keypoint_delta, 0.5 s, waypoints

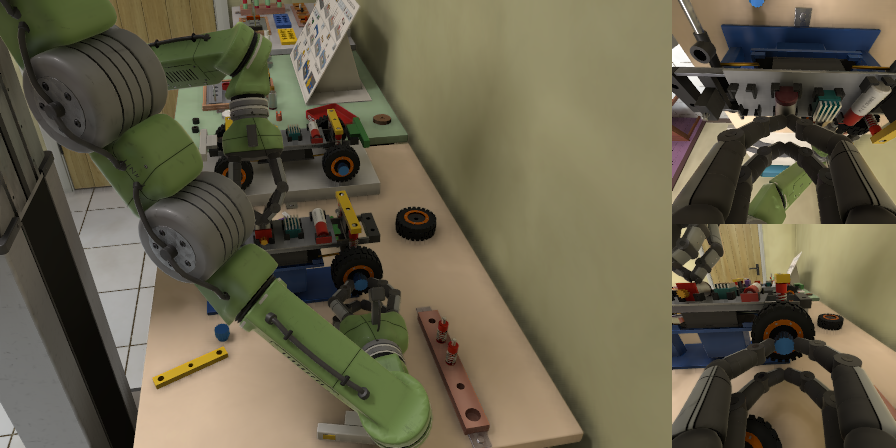R 37 595 642, -12 18 98, 99 -1 12, 16, tips 18 -15 146, 18 17 147, -18 6 143, -18 -6 143. L -119 497 719, 10 82 -56, 98 -1 18, 0, tips 18 8 147, 18 -4 144, -18 -5 147, -18 7 147. Base. Camera 670, 0 58 81, 100 0 0

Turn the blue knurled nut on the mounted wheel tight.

R493488500515486504463523491t500513495i500478490m500491496r500509496 L500511501499500499499500500t500494497i500507499m500510495r500490495 B500500500
